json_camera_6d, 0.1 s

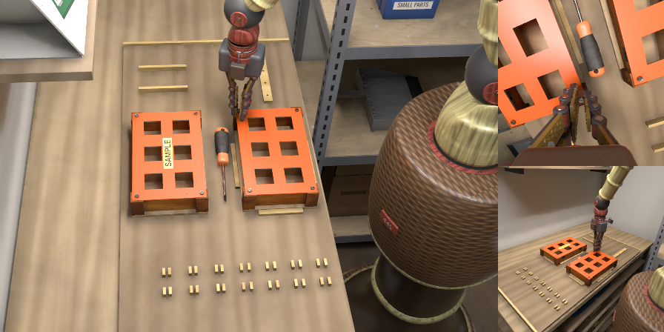R -22 -132 1599, -5 66 75, -98 -19 11, 8. Base. Camera 1208, 5 -65 -75
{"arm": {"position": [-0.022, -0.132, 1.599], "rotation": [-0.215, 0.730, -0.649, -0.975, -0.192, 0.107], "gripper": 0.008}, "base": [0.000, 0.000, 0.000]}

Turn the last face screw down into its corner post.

{"arm": {"position": [-0.025, -0.133, 1.600], "rotation": [-0.667, 0.538, -0.515, -0.743, -0.525, 0.414], "gripper": 0.000}, "base": [0.000, 0.000, 0.000]}
